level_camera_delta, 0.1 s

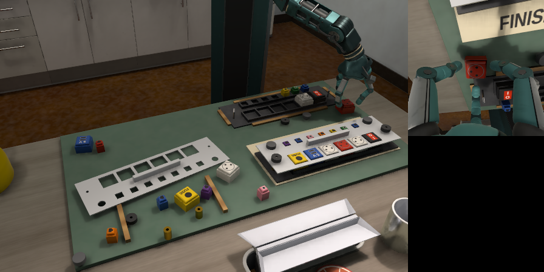R 475 651 1054, 0 100 0, -95 0 31, 63, tips 0 -39 152, 34 20 152, -35 20 152. Base. Camera 1457, 0 61 79, 100 1 0

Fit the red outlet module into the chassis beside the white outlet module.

R500517500500499500480t500511500i490494500m510494500 B500500500
